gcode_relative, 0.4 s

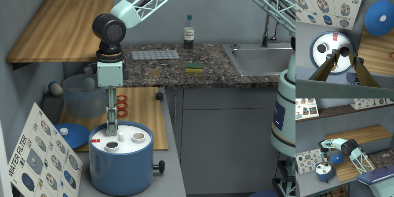R 887 408 188, 0 0 -100, 0 -100 0, 37. Camera 837 1749 946, -5 -89 -45, -100 5 0

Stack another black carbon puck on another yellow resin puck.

G91 G1 X0.9 Y0.0 Z-0.3 A0.0 B0.0 C0.0 S53.7
